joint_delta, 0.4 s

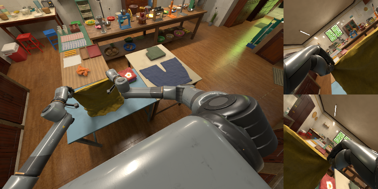R joints 33 35 -60 88 -29 -44 89, 671 -50 380, 56 8 -82, 81 13 57, 0, tips 15 51 118, 24 53 123, 6 59 124, -13 52 121. L joints 12 43 -34 93 -23 -24 71, 663 226 375, 55 -8 -83, -82 10 -56, 0, tips 16 -43 122, 24 -56 125, 6 -57 125, -13 -50 121. Torso joints 931. Base. Camera 113 -32 913, 49 -25 -83, -46 -89 0

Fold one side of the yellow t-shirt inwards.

R521447507374458566542500t506517491i499486493m500491496r500501500 L541432512379468557494500t505473486i498520491m500510496r500499500 B500500500
